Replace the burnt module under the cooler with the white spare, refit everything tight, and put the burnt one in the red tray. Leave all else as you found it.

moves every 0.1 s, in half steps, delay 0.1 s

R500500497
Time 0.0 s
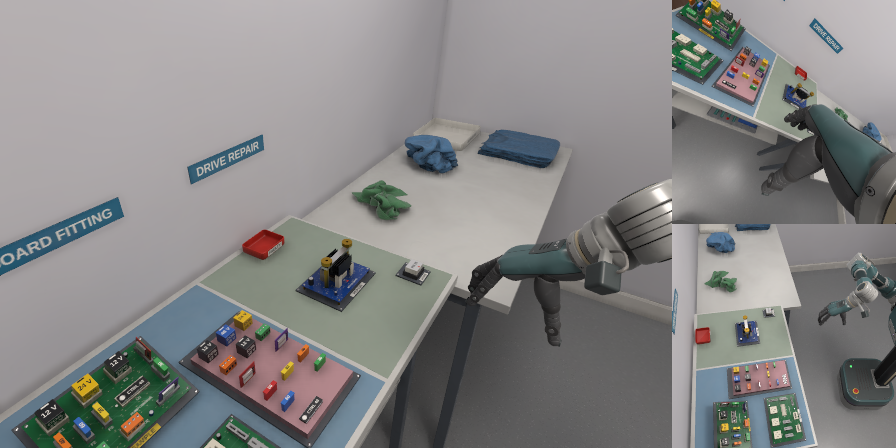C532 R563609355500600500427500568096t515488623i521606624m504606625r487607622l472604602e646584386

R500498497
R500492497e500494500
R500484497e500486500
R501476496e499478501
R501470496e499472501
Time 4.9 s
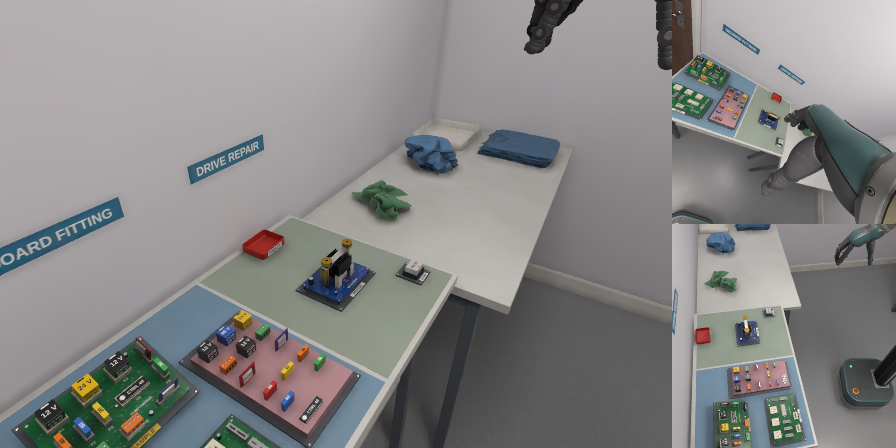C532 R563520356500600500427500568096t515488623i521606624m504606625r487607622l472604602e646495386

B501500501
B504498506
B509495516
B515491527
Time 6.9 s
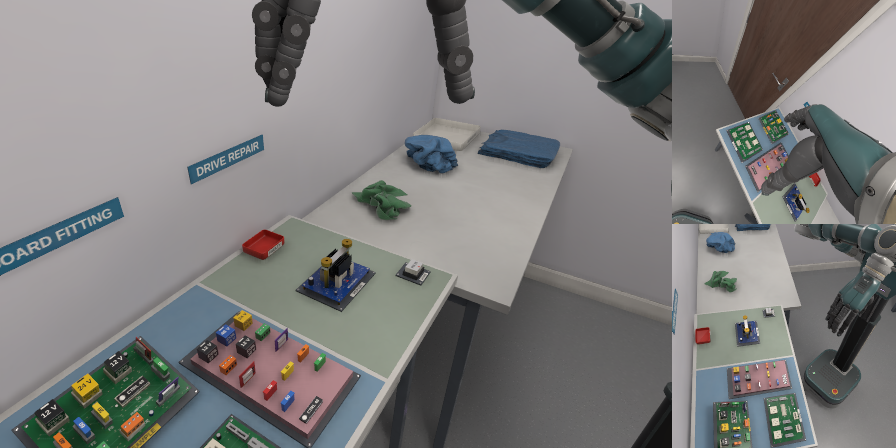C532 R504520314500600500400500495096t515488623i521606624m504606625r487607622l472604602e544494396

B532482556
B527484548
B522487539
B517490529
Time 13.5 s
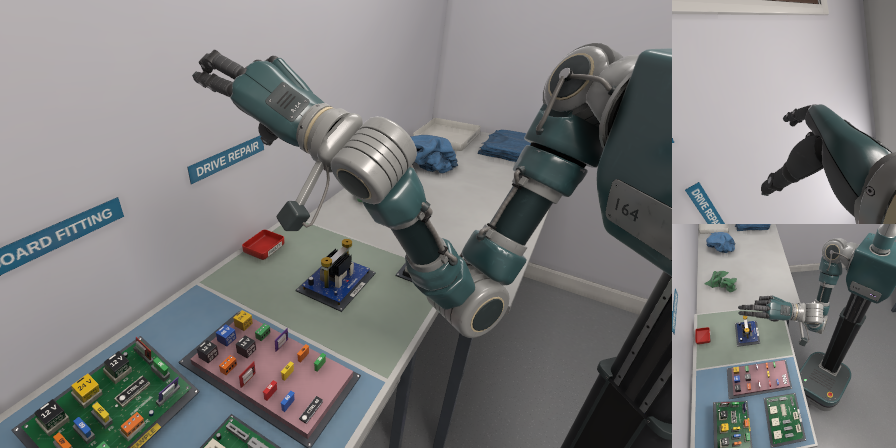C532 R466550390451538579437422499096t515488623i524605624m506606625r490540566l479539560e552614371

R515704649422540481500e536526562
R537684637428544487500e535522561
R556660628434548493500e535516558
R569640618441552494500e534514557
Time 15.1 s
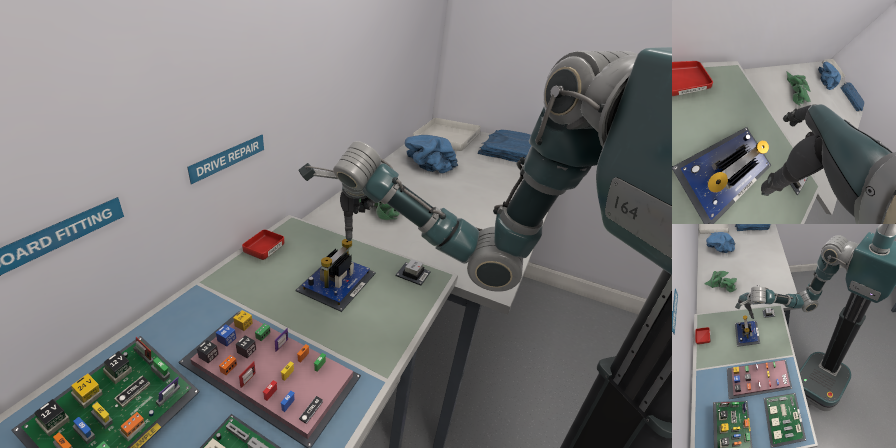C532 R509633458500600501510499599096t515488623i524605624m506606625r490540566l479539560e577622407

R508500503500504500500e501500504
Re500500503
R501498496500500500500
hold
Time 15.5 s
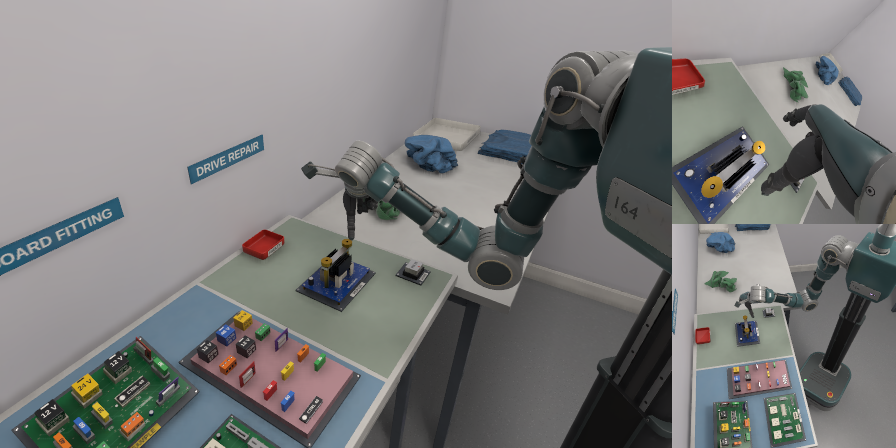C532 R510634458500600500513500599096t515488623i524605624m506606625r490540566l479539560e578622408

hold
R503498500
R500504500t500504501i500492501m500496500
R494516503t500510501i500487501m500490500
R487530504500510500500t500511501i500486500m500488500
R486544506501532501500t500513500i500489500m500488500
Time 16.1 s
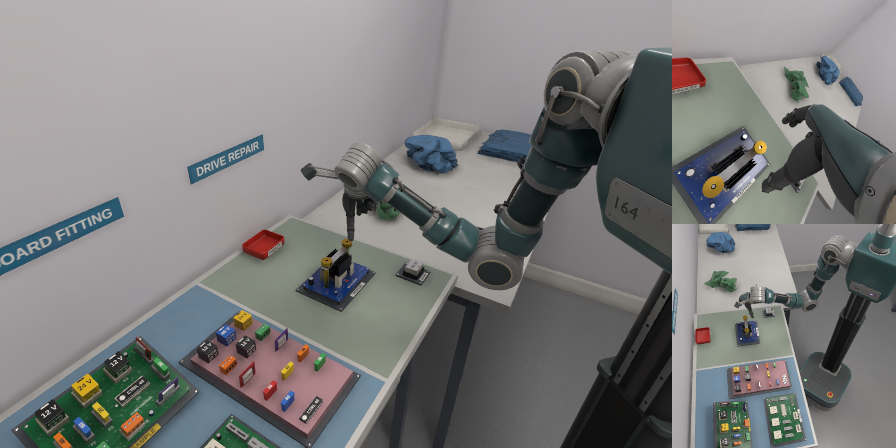C532 R509635459500600500513500599091t515493624i524597626m506602625r490540566l479539560e578622408

R487550504501546501500t500512500i500488500m500488500
R492544500501544501500t500512500i500487500m500488500
R499532499500534500500t500513500i500488500m500488500
R504526499500524500500t500511500i500495500m500488500
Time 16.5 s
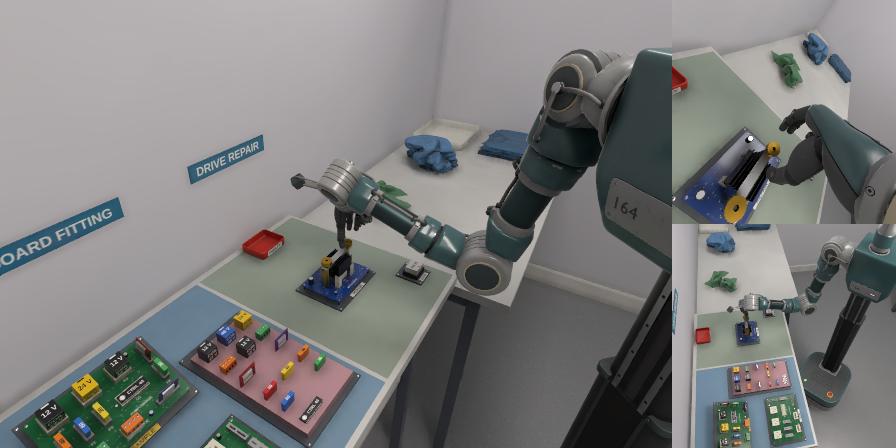C532 R506645460500600500538500593059t515508624i524581625m506585625r490540566l479539560e570622403

R504520499500516500500t500501500m500499500
R504512499t501516497i499490498m500492498r500500498l500500498
Rt500502500i500498500m500497500r500500499l500500499
Rt500503500i500498500m500497500
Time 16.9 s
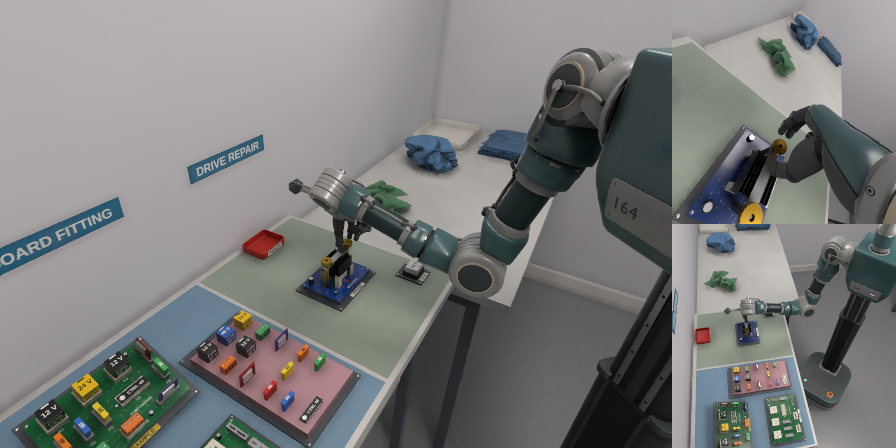C532 R506649460500600500549500587040t515519624i523573625m506576625r490540566l479539559e567621401

R501498499t499496501i501504501r500500501l500500501
hold
Ri500502500
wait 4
R504498499
hold
hold
R503498497
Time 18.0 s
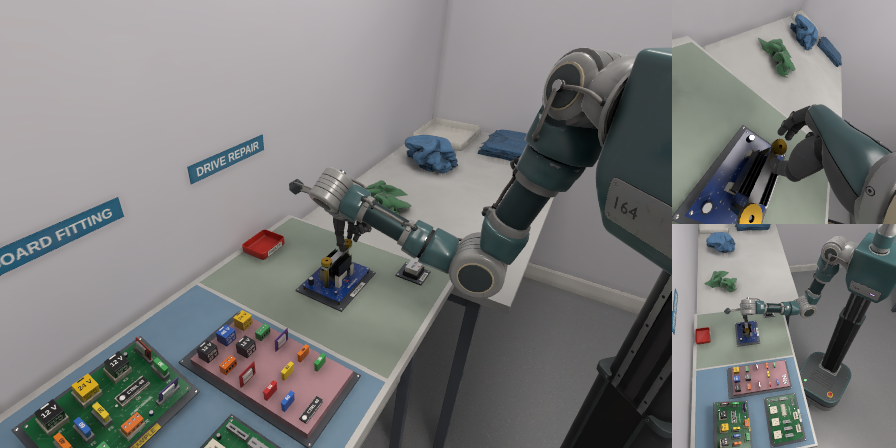C532 R507649460500600500549500587037t515521624i524573625m506573625r490540566l479539560e567621401

hold
Rt500502500i500499500m500499500
R501498499t500505500i500496500m500496500
R499498499500500503500t500505500m500496500
Rt500504500i500496500m500496500
R501498499t500504500i500496500m500496500
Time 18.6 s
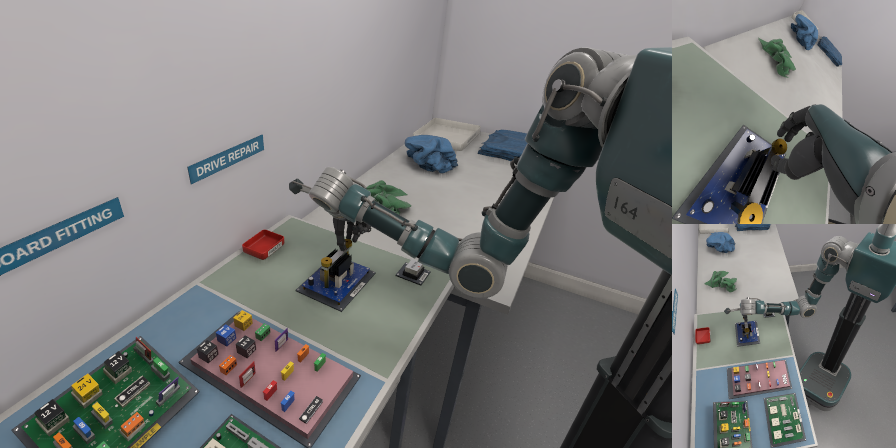C532 R506649460499600500549500587029t515525624i524570625m506570625r490540566l479539560e567621401

Rt500504500i500496500m500496500
Rt500504500i500496500m500496500
Rt500504500i500496500m500496500
Rt500499500i500501500m500495500
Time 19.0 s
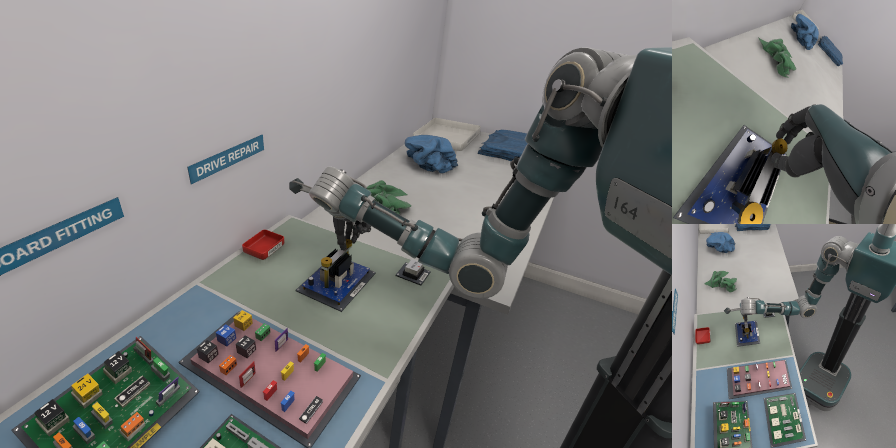C532 R506649460499600500549501587021t515529625i524565625m506565625r490540566l479539560e567622401

Rt500506498i500498499m500498499
Rt501514496i499494498m500495498r500500497l500500498
Rl501500497
Ri499494499m500495498r500500497
Rt502514496i499493498m500494497r500500497l501501497
Rm500493497r500500497
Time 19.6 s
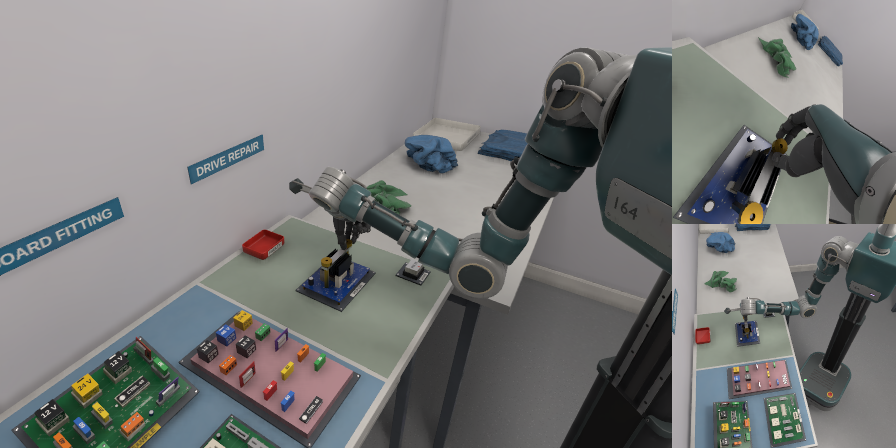C532 R506649460499600500549501587019t515530624i524565625m506564625r490540563l479539557e567622401

R501498499500494500500t502515496r500500497l500500498
R501498499500486500500r500500497l500500498
R501498499500468500500e534506517
R503498500500450500500r500501498l500501498
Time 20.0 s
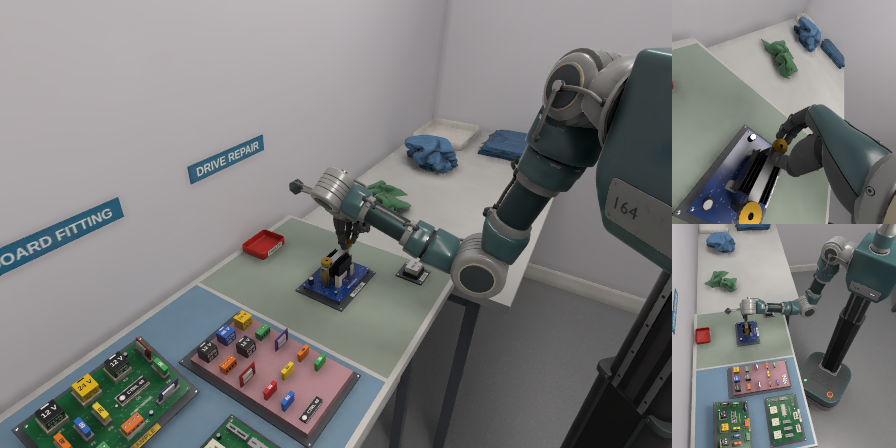C532 R506649460499600500545501589018t515530624i524564625m506564625r490540560l479540554e569622401

R503498503501422501500e587506546
R501496501501398501500t501516495i499492498r500501498l500501498e620492581
R501496501500382500500t501518494i499491498m500492497r500501499
R501498501500376500500t501520493
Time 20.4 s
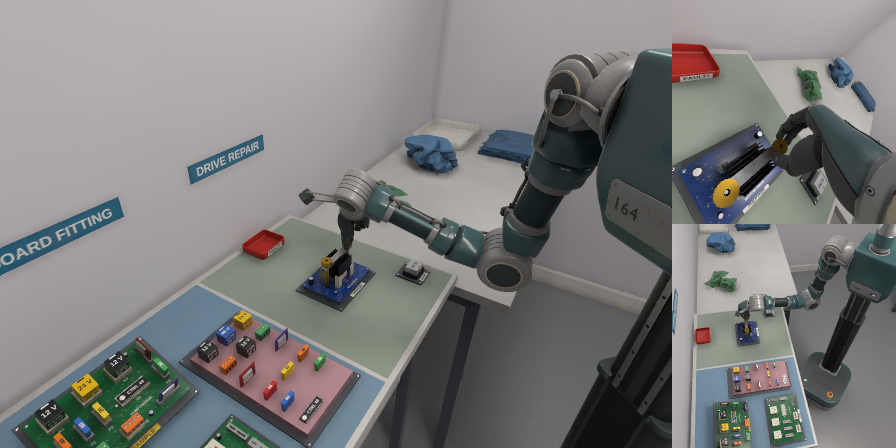C532 R506649460500600500496500600018t516530624i524564625m506563625r490541557l478541552e586623411

R500496500501374501500t501521493m500492497r499501499
R500496500501374501500i498491497r499501499
R499496501500378500500t500521493r500501499
R497496500499384501500
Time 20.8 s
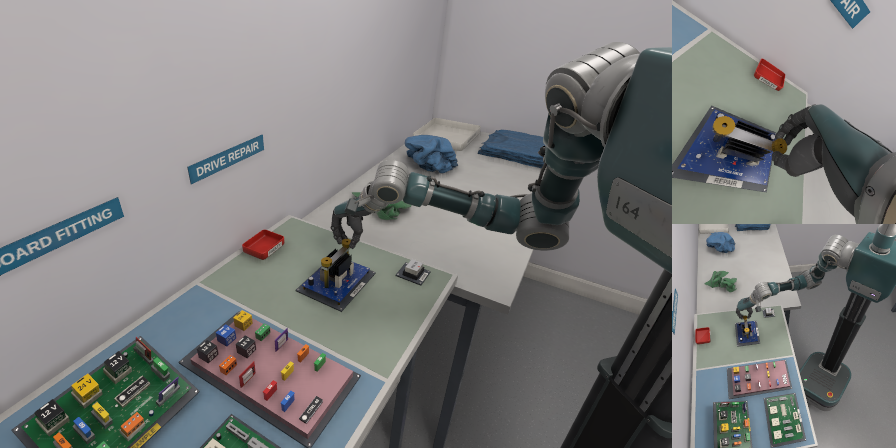C532 R507649460500600501420500561017t516531624i524564625m506563625r490542556l478541551e608612432

R497496500499390501500e508388622
R497496500499396501500
R496496499500400500500e459426575
R496496499500400500500
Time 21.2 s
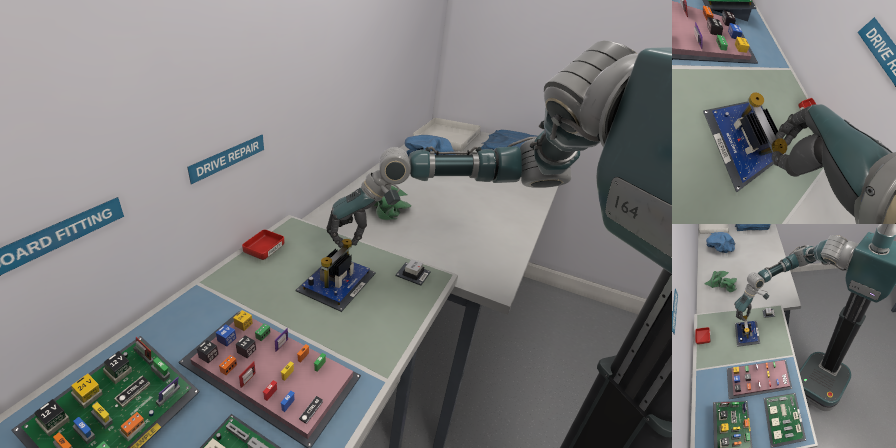C532 R507649460500600500401500487017t516531624i524564625m506563625r490542556l478541551e611590456

R496496499499398501500
R496496499500390500500
R494496497500382500500
R496496496499378499500
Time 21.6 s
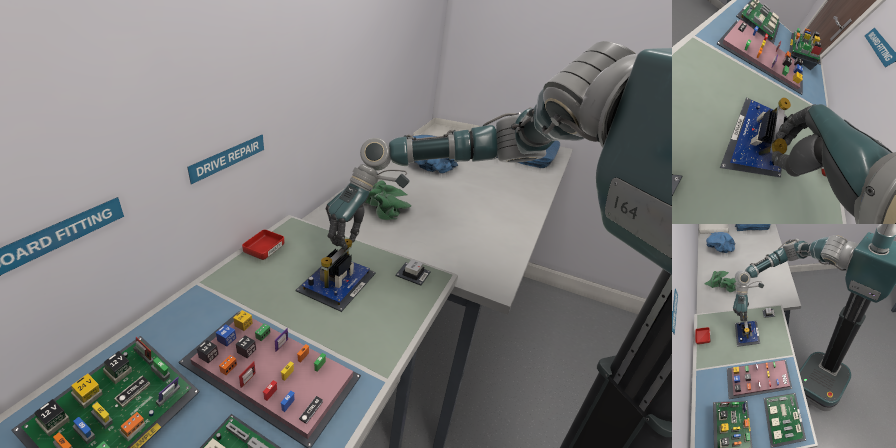C532 R507649460500600501435500424017t516531624i524564625m506563625r490542556l478541551e598583465

R496496496499376499500e373468511
R497496497501376499500
R499494496501376499500
R500494497500384497500t498521493r499501500
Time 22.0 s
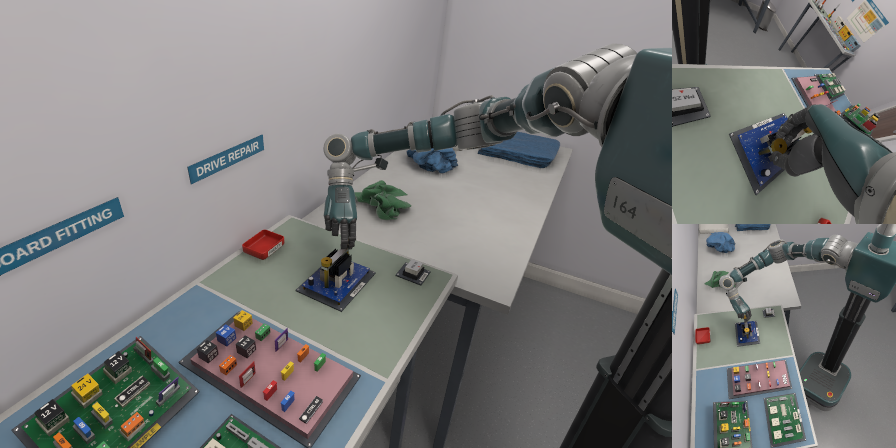C532 R506649460499600500515500401017t517531624i524564625m506562625r490542556l478541551e575577467

R500496497500396497500
R500496497501430499500
R500494497501468499500
Rt497519493i499489497
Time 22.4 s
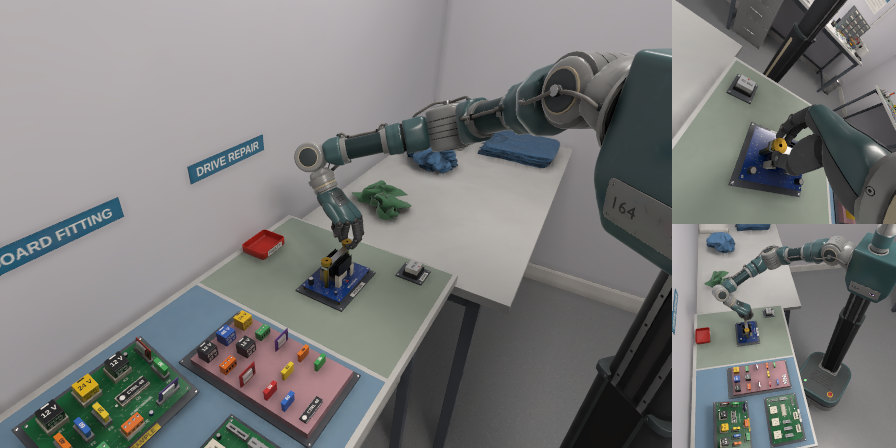C532 R506649460499600500575500434017t517531624i524565625m506563625r490543556l478541551e562577464

hold
hold
R503498500501504501500t499513496i498493498m499494498
R504498501501510501500t500503499i499499499m500498499
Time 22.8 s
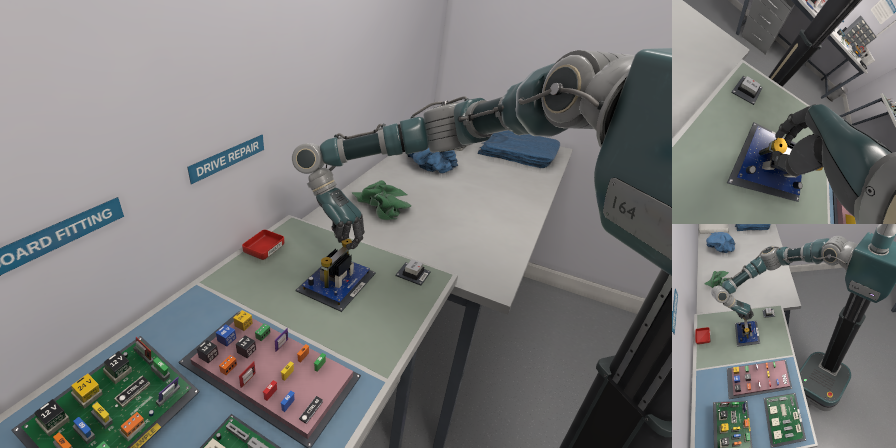C532 R506649460500600500577500437017t516532624i525564625m507563625r490543556l478541551e561577463

R504498501501528501500t501499500i500501500m500501500
R504498501500550500500t501499500i500502500
R504500501500582500500t501498500i500502500m500501500
R503500500500608500500t501498500i500502500m500502500
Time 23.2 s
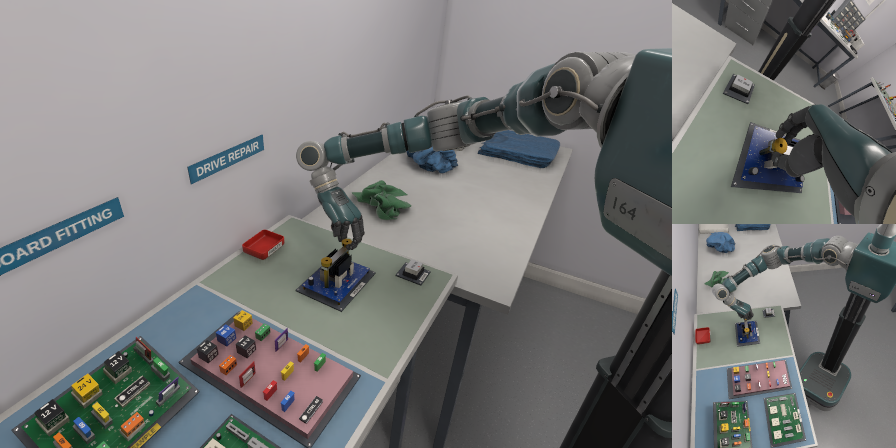C532 R506649460499600500564500423021t516530624i525566625m506566625r490543556l478541551e564577464

R504498499499622501500t500494500i500505500m500505500r500499502l500499501
R503496497500626503500r500500504l501497503
R504498499500626503500i499502500m500502500r500499504l501498505
R504498499499624501500t499499500i499499500r501497504
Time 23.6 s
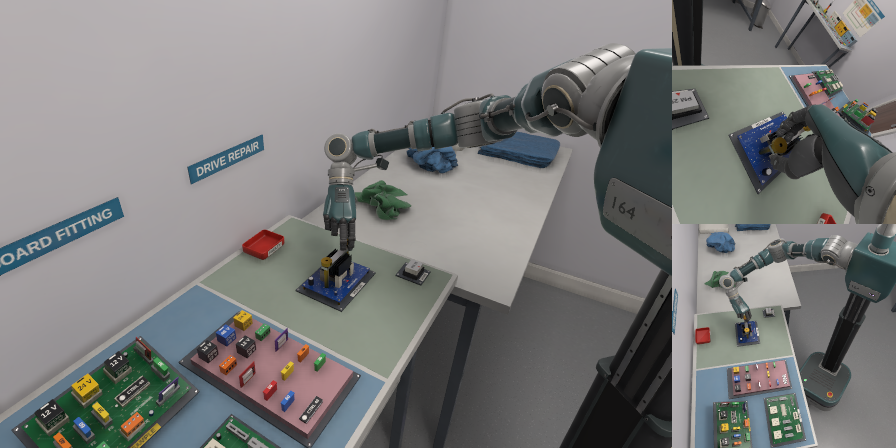C532 R506649460500600500489500401031t516524624i525571625m506570626r490542558l478540552e581577468

R504498499499618501500r500498504l500500502
R501498499501610501500r500499505l500500504
R501498496501604501500e577538461
R501498496500600503500l501500502e563570438
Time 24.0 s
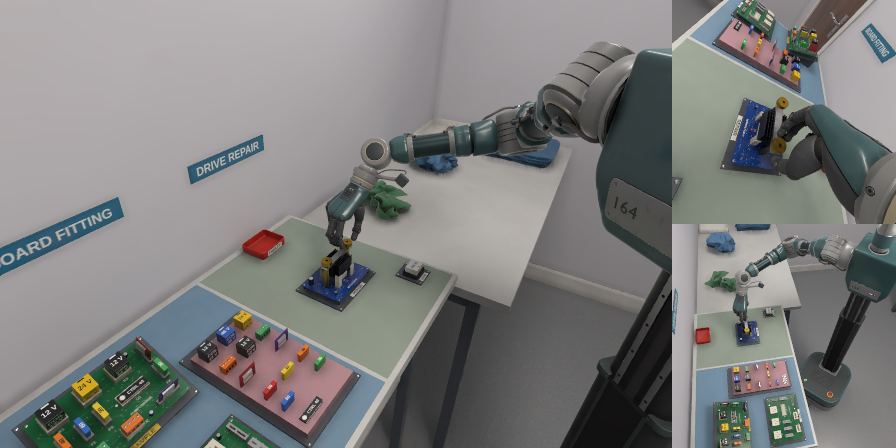C532 R507649461500600500419500441032t515523624i524570625m506570626r490540564l478539557e603580465

R501500496500598503500l501500501e549586424
R501500496501600501500
R499500496500606500500e502602397
R499500496500614500500
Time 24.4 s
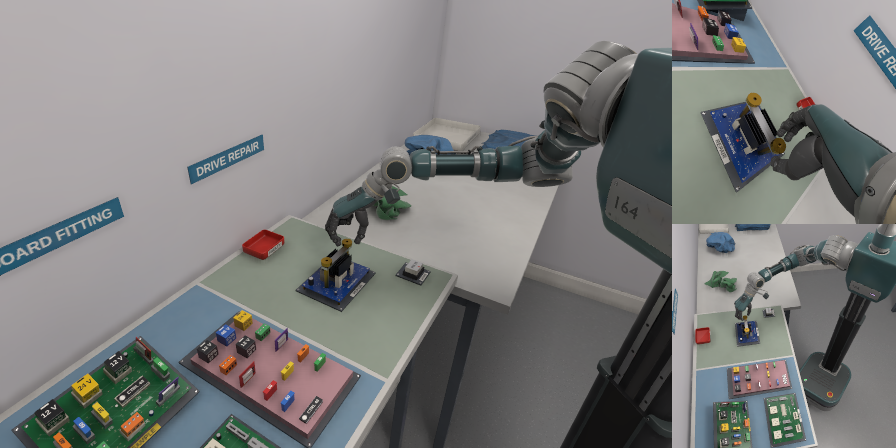C532 R507649460500600500400500507032t515523624i524570625m506570626r490540566l479539559e613595452

R499500496500622500500
R499500496501626499500
R499502493501626499500
R499502493501626499500e376548406
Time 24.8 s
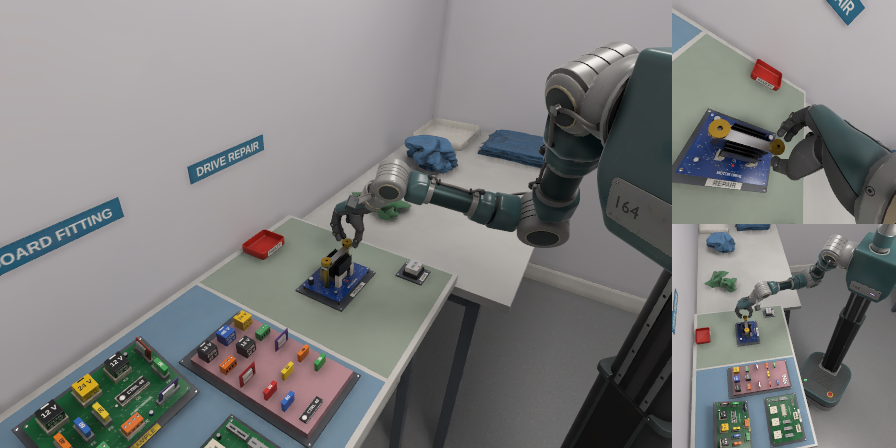C532 R507648461499600499438500578032t515523624i524570625m506570626r490540566l479539560e604616426

R499500493500626497500e370524434
R499498496500616497500
R500498494500604497500
R500498492500570497500
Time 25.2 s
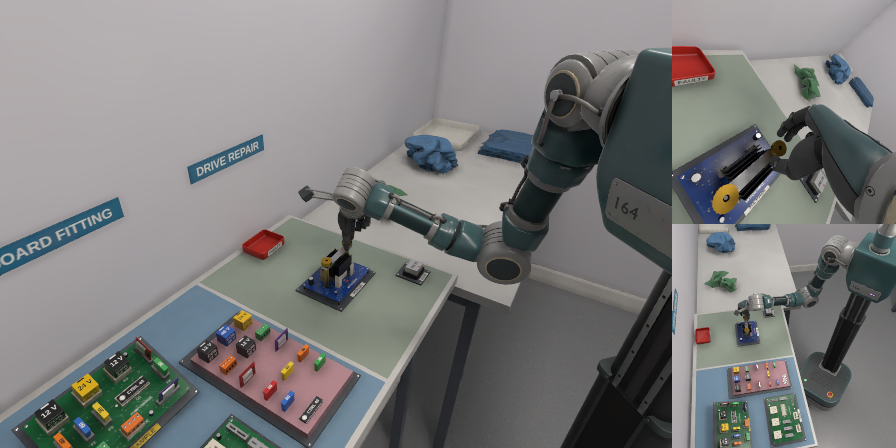C532 R506648460499600500519500598032t515523624i524570625m506570626r490540566l479539560e580622411

R501498493499532499500
R504498496500508500500
R503498497
hold
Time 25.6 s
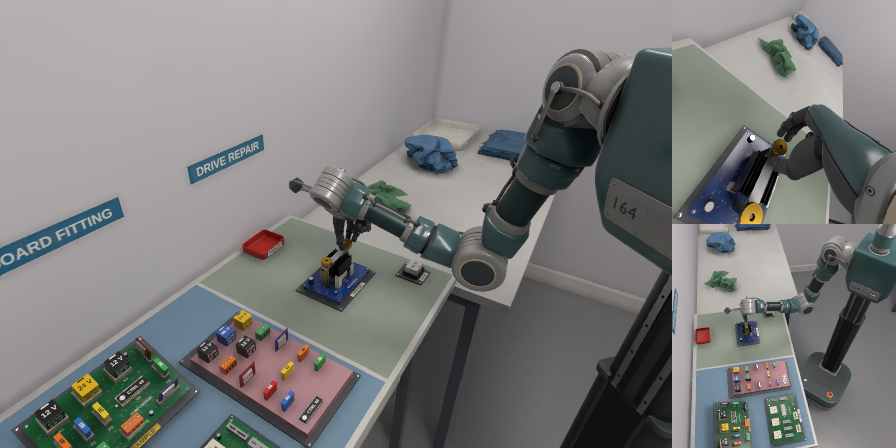C532 R506648460499600500549501587032t515523624i524570625m506570626r490540566l479539560e570621406

hold
Rt500501500i500499500m500498500
Rt500505500i500496500m500494500
Ri500496500
